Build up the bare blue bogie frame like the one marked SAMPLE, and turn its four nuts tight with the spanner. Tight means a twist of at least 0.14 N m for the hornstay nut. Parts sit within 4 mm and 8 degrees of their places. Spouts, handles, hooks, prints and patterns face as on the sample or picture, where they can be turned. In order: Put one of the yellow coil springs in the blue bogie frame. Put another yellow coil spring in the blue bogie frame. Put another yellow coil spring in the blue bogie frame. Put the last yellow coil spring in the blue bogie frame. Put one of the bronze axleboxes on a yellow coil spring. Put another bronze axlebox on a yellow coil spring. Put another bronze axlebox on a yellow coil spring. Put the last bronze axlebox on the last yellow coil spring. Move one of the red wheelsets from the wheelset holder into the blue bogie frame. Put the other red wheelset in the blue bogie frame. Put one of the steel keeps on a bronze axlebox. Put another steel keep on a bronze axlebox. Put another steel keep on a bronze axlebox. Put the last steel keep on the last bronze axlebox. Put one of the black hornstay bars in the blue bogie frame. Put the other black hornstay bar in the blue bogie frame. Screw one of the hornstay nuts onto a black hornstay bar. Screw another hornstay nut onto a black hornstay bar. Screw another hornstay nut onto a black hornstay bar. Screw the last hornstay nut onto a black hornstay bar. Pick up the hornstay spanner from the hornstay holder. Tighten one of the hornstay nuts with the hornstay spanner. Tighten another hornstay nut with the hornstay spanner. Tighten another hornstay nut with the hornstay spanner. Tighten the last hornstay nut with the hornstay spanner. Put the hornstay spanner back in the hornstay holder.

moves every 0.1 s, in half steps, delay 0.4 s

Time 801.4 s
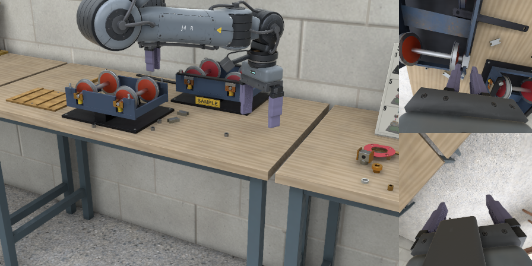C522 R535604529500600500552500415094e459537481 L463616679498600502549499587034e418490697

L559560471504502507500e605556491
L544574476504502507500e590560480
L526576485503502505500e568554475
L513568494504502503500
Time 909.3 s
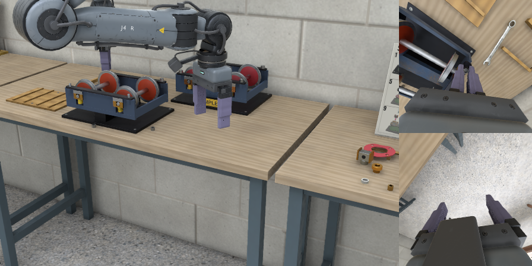C522 R507604528500600500551500414094e430537482 L415624705500600500529500596012e381487695

L499500503502610499500
L500500504502610499500
L500500504500610500500
L502500504500610500500
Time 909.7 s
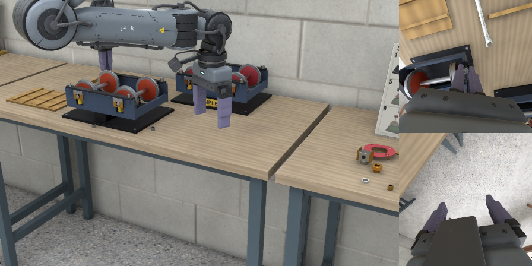C522 R507604528500600500551500414094e430537482 L415624705500600499591500543012e381487695

L502500504502610499500
L502500504502610499500
L502500504501612497500
L504500503501612497500
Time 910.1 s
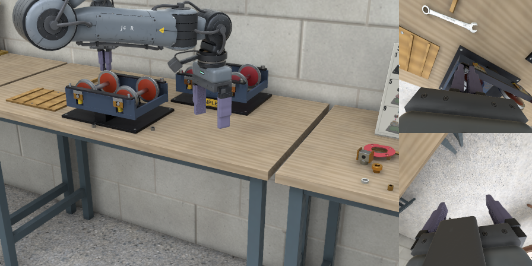C522 R507604528500600500551500414094e430537482 L415624705499600499592500461012e381488695

L504500503502610499500
L504500503500610500500
L504500503500610500500
L504500500499610498500
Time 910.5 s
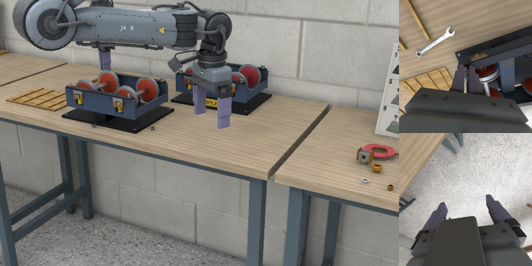C522 R507604528500600500551500414094e430537482 L414624705500600500533500405012e381487695

L504500500499602498506
L504500500499564498500
L504500500500524500500
hold
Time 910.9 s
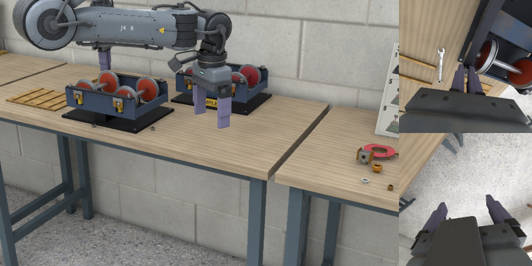C522 R507604528500600500551500414094e430537482 L414624706500600500444500417012e381488695

hold
hold
L497500499
hold
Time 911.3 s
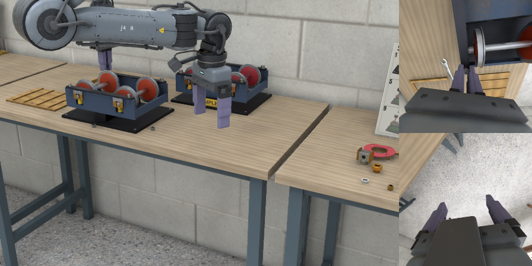C522 R507604528500600500551500414094e430537482 L415624706500600500428500430018e381488695

hold
hold
L500500500500452500500
L500500500500406500500
L500500500500392500500
